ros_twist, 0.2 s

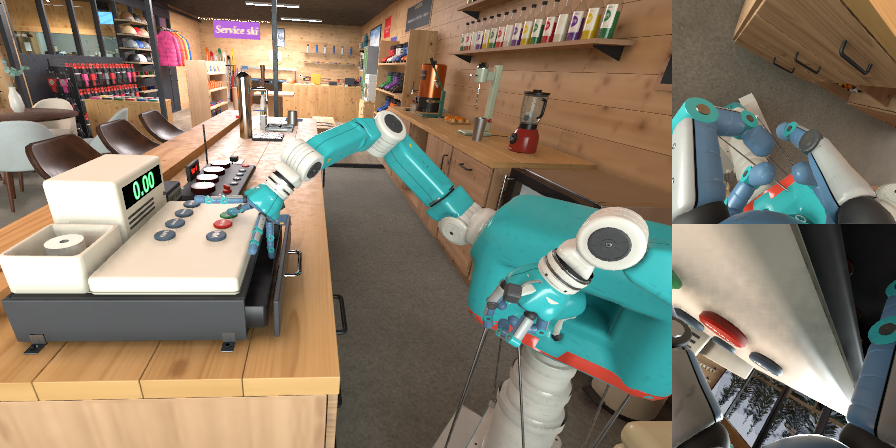R 556 -561 102, 67 -25 -69, 37 93 2, 126, tips 0 -105 99, 100 0 105, 0 104 100, -104 0 100. L 400 -80 68, 5 -48 -87, 44 -77 45, 6, tips 0 0 123, 19 0 91, 0 -19 91, -19 0 91. Camera 914 17 432, -70 -59 -41, -66 75 5

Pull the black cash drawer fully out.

right_twist: {linear: {x: -0.027, y: 0.008, z: -0.047}, angular: {x: -0.21, y: 0.59, z: 0.20}}
right_gripper: {position: 0.126}
right_thumb: {thumb_x: 0.000, thumb_y: 0.000, thumb_z: 0.000}
right_index: {index_x: 0.006, index_y: 0.000, index_z: -0.007}
right_middle: {middle_x: 0.000, middle_y: 0.000, middle_z: 0.000}
right_ring: {ring_x: 0.000, ring_y: 0.000, ring_z: 0.000}
left_twist: {linear: {x: 0.045, y: -0.042, z: 0.025}, angular: {x: -0.45, y: 0.06, z: 0.38}}
left_gripper: {position: 0.006}
left_thumb: {thumb_x: 0.000, thumb_y: 0.000, thumb_z: 0.000}
left_index: {index_x: 0.000, index_y: 0.000, index_z: 0.000}
left_middle: {middle_x: 0.000, middle_y: 0.000, middle_z: 0.000}
left_ring: {ring_x: 0.000, ring_y: 0.000, ring_z: 0.000}
